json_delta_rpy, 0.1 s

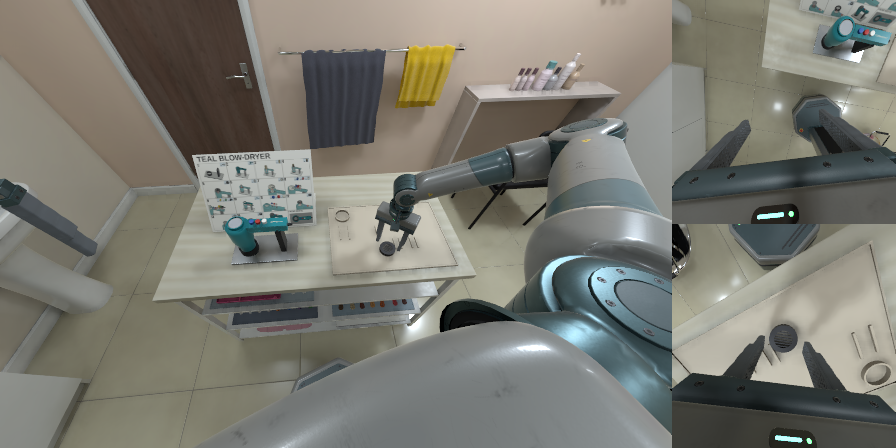R 458 -392 896, 0 0 -100, 82 58 0, 71. L 463 328 1275, 0 0 -100, 0 -100 0, 128. Base. Head -24 52. Camera 124 -31 1583, 56 -25 -79, -40 -91 0

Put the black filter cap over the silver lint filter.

{"right": {"position": {"x": -0.8, "y": 0.5, "z": -3.0}, "rotation": {"roll": 0.0, "pitch": 0.1, "yaw": 0.5}}}
